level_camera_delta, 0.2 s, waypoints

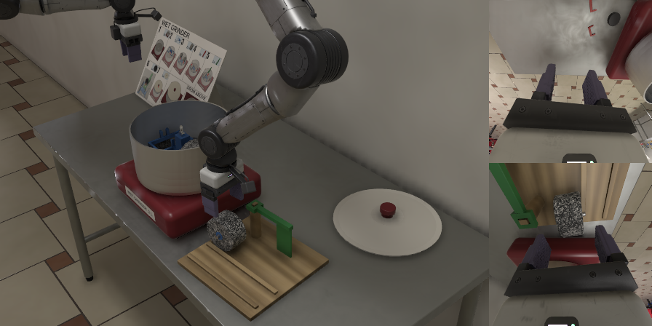R -84 839 1119, 0 100 0, -67 -1 -75, 76. L -368 683 1662, 0 100 0, 47 0 -88, 48. Base. Camera 987, -2 55 84, 100 4 0

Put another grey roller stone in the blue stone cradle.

R500507500500500500500 L500500500500500500500 B500500500
